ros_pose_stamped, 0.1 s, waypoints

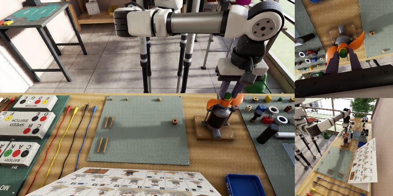R 716 186 214, 0 1 -100, -3 -100 -1, 27. Base. Camera 1071 -28 582, -67 -9 -74, -7 100 -6
pose: {position: {x: 0.7158, y: 0.1861, z: 0.2136}, orientation: {x: -1.000, y: 0.014, z: 0.000, w: 0.003}}
gripper: {position: 0.0267}
base: {forward: 0.0000, left: 0.0000, turn_left: 0.000}

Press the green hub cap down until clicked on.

pose: {position: {x: 0.7159, y: 0.1860, z: 0.2315}, orientation: {x: -1.000, y: 0.016, z: 0.000, w: -0.003}}
base: {forward: 0.0000, left: 0.0001, turn_left: 0.000}
